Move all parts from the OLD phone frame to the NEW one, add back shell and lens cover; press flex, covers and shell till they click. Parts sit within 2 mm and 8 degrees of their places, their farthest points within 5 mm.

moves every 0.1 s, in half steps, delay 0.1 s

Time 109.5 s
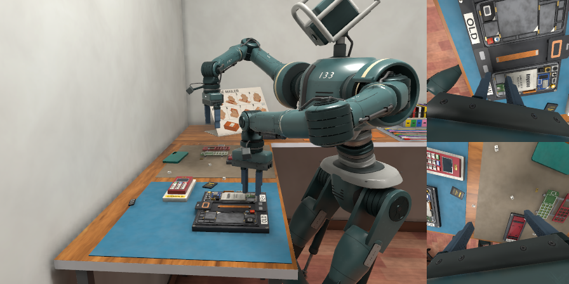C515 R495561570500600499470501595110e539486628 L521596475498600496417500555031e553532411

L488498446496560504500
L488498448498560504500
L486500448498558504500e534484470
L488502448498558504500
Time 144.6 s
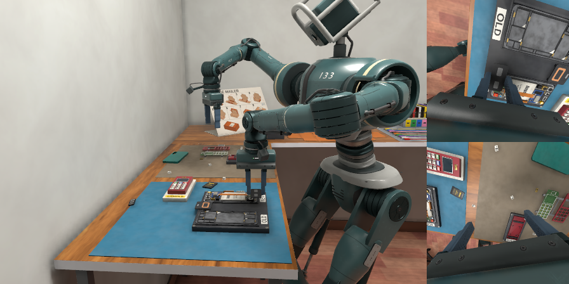C515 R495561570500600500470501595110e539487628 L524596477500600499401500512031e554527408

L487510545
L491514527
L497514512
hold
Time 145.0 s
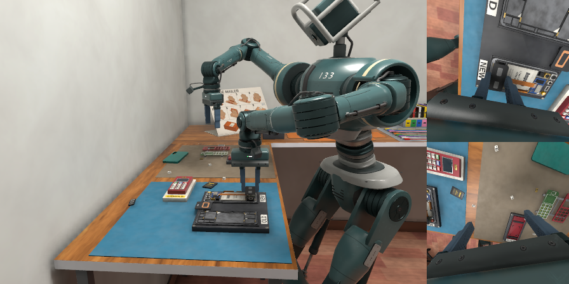C515 R495561570500600500470500595110e539487628 L521597485500600499401500512031e548529417

L500504500
hold
hold
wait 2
L500504500500502500496
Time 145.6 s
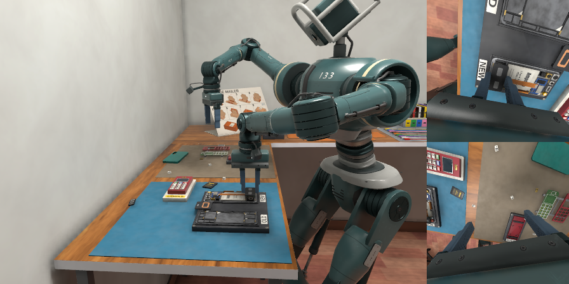C515 R495561570500600499470501595110e539487628 L521599486500600499401500512031e547530417

L500508500500502500509
L500510500500500500500
L500510500
L500508500
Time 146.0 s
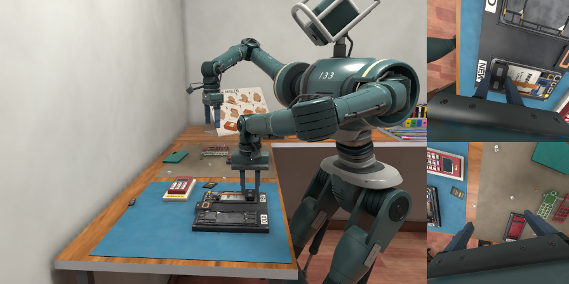C515 R495561570500600499470501595110e539487628 L521600486500600499401500513031e547531417

L500506500
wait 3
L500500500500500500510
L500500500500500500505
hold
hold
